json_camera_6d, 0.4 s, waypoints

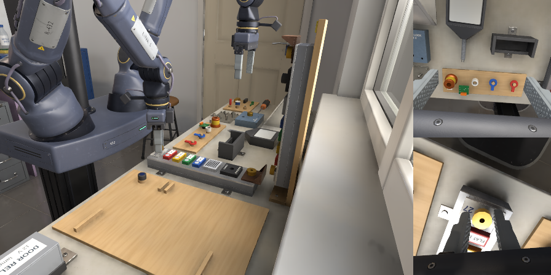R -141 25 784, -3 92 40, -6 -40 92, 29. L 122 -214 862, -3 92 40, -43 35 -83, 110. Base. Camera 1149, 3 -92 -40
{"right": {"position": [-0.141, 0.025, 0.784], "rotation": [-0.998, -0.002, -0.062, -0.056, -0.399, 0.915], "gripper": 0.029}, "left": {"position": [0.122, -0.214, 0.862], "rotation": [0.904, 0.194, -0.381, -0.427, 0.352, -0.833], "gripper": 0.110}, "base": [0.000, 0.000, 0.000]}

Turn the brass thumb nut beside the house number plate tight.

{"right": {"position": [-0.140, 0.024, 0.783], "rotation": [-0.996, 0.013, -0.093, -0.091, -0.402, 0.911], "gripper": 0.015}, "left": {"position": [0.122, -0.214, 0.862], "rotation": [0.904, 0.194, -0.381, -0.427, 0.351, -0.833], "gripper": 0.110}, "base": [0.000, 0.000, 0.000]}
